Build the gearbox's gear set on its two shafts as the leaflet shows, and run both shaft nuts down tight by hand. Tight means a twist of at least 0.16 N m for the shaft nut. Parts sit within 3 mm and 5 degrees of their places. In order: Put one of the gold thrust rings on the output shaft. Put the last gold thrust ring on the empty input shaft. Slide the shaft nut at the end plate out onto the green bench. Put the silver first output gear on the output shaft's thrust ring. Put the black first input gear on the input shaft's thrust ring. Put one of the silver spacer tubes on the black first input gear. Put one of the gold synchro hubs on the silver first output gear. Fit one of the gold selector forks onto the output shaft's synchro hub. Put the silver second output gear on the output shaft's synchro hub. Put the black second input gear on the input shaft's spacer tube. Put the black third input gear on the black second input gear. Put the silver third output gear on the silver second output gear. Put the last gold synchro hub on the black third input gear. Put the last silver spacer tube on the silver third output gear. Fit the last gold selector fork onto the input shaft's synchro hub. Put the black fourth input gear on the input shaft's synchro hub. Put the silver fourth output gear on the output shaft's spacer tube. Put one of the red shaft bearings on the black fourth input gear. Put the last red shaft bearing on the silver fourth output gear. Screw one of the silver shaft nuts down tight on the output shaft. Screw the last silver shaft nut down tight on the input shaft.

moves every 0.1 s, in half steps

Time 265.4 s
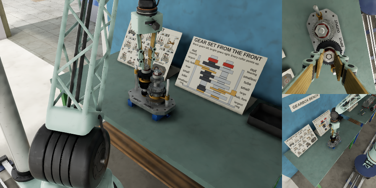C534 R507642524500600500405500468029e485478440

R500500502500584500500
R500500502502584500500
R500500502502584500500
R500500502500584500500
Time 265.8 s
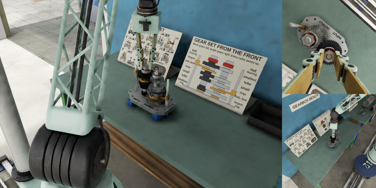C534 R507642524500600500404500529029e485479440

R500500502500584498500
R500500502500582498500
R500500502500584500500
R500500502500584500500
